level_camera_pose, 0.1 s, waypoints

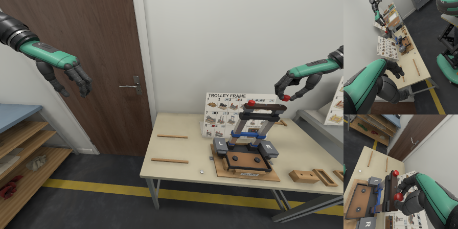R 437 218 383, 0 100 1, -87 -1 49, 17, tips 15 31 124, 24 63 125, 6 64 125, -10 42 56, -22 41 51. L -300 163 319, 0 100 0, -100 0 -8, 38, tips 15 -20 125, 24 -73 125, 7 -74 126, -10 -40 66, -21 -39 60. Base. Head 5 35. Camera 1375, 0 62 78, 100 1 0
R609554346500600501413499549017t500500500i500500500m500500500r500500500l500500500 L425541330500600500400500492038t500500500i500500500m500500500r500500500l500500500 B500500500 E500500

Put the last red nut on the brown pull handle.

R612556348500600500412500547001t500512497i499494498m500493497r501499501 L425541330500600501400500492039t500501500r500500499
